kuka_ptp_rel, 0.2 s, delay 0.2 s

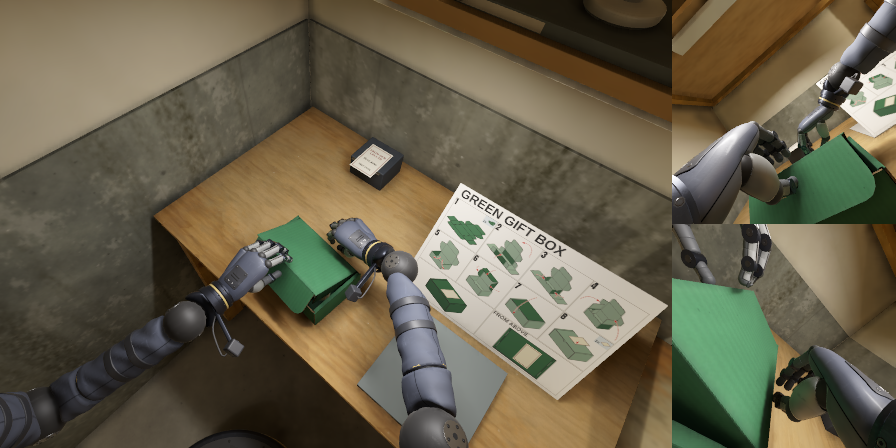R joints 58 23 -66 56 -65 36 107, 689 -45 928, 28 35 -89, 34 83 43, 9, tips 16 36 123, 21 60 125, 4 61 125, -13 60 122, -28 62 109. L joints 5 14 -33 116 -20 -33 33, 547 30 995, 69 -25 -68, -64 23 -73, 29, tips 15 -24 125, 21 -69 126, 4 -68 126, -13 -69 122, -27 -71 109. Torso joints 772. Base. Camera 242 -206 1714, 53 20 -83, 40 -92 3

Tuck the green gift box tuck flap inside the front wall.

R: PTP_REL {A1 -0.32, A2 0.02, A3 -0.49, A4 0.73, A5 -0.38, A6 -0.83, A7 0.55}
R: GRIP(0.7)
R: SET_thumb({thumb_x 0.3, thumb_y 7.8, thumb_z -1.6})
R: SET_index({index_x 0.0, index_y -3.8, index_z -1.2})
R: SET_middle({middle_x 0.3, middle_y -2.6, middle_z 0.2})
L: PTP_REL {A1 0.10, A2 0.09, A3 0.06, A4 -0.07, A5 0.17, A6 0.05, A7 0.05}
L: GRIP(27.8)
